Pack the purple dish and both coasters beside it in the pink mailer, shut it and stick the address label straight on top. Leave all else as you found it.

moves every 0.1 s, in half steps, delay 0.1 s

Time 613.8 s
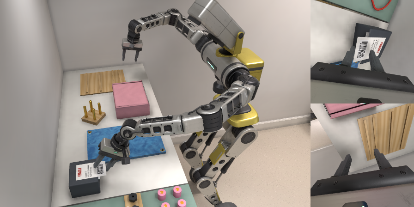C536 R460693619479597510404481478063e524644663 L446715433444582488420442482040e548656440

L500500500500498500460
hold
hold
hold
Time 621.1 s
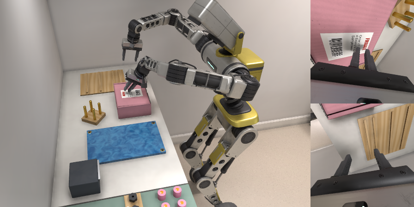C536 R460693619479597510404481478063e524644663 L461712567444582513417447482014e522645499

L506520501
hold
L506498501
L514486503e504482500
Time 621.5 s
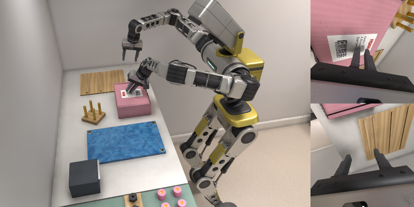C536 R460693619479597510404481478063e524644663 L462713567443582512418446481013e522646498

L533486508
L551498511
L541516508
L518526504
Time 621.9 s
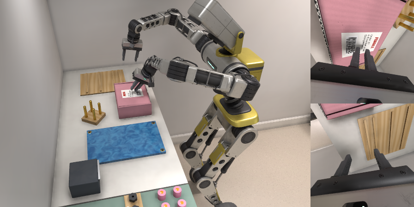C536 R460693619479597510404481478063e524643663 L470712569444582512417447482014e523642498

L504520500
L502510500
L502480500
L502450500e509470495
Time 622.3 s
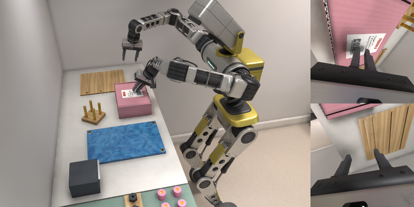C536 R460693619479597510404481478063e524643663 L471713569444582512418446482014e523643498

L500452500
hold
hold
hold
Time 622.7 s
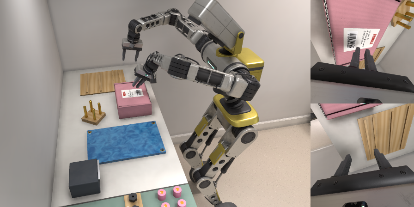C536 R460693619479597510404481478063e524643663 L471706569444582512417447482014e524638498

L503476494500502500540
L504452480500502500540
L510444445500500500540
L519452414500500500540e525462414
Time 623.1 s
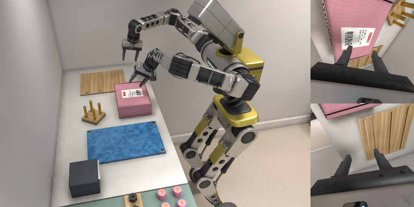C536 R460693619479597510404481478063e524643663 L472700566444582513417447482059e525636495

L521458394500500500525e535462399
L524462388e543470396
L524464390e549478397
L523466396e552486407
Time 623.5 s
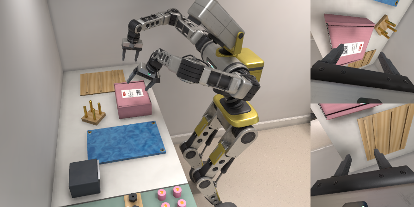C536 R460693619479597510404481478063e524644663 L476691544444582513417447482097e532628475

L517474417
L512484443
L505492472
hold
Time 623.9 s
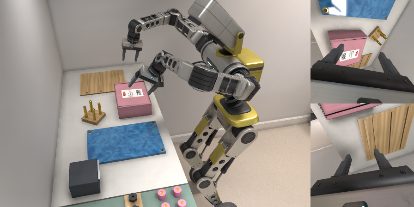C536 R460693619479597510404481478063e524644663 L480686528444582513417447482097e541627459

L500500500
hold
hold
hold
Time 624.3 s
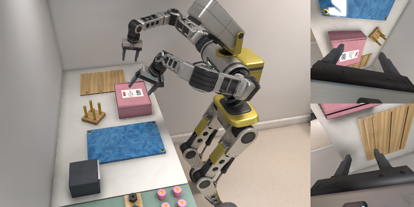C536 R460693619479597510404481478063e524644663 L480686528444582513417447482097e542627458

hold
hold
hold
hold
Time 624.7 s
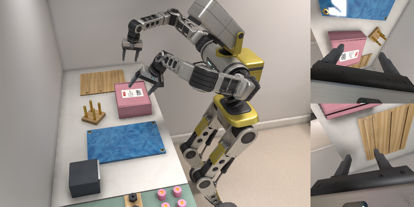C536 R460693619479597510404481478063e524644663 L480686528444582513417447482097e542627458

done
